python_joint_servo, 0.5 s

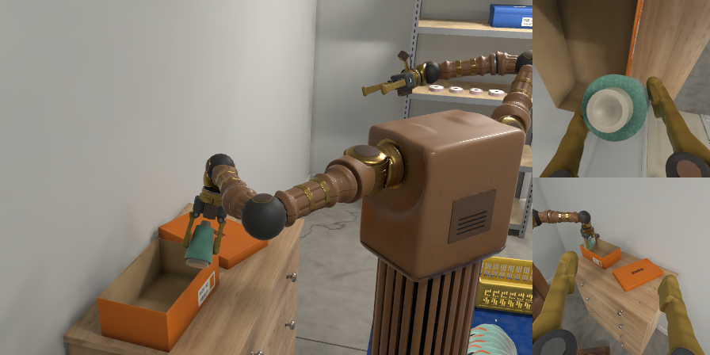R joints 147 56 41 118 23 -36 102, 415 -80 1439, 10 98 -19, 95 -15 -28, 100. L joints 97 109 82 122 70 96 -13, 253 590 1147, -6 31 -95, -43 -87 -26, 62. Torso joints 600. Camera -925 1060 1882, 80 -45 -40, -49 -87 1
right.servo_j([2.561, 0.970, 0.723, 2.059, 0.409, -0.637, 1.781])
right.gripper.move(0.100)
left.servo_j([1.697, 1.900, 1.425, 2.125, 1.217, 1.679, -0.222])
left.gripper.move(0.062)
torso.move(0.600)

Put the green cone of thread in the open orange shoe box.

right.servo_j([2.560, 0.970, 0.724, 2.058, 0.409, -0.638, 1.781])
left.servo_j([1.606, 1.685, 1.358, 1.708, 0.935, 1.755, -0.561])
left.gripper.move(0.052)
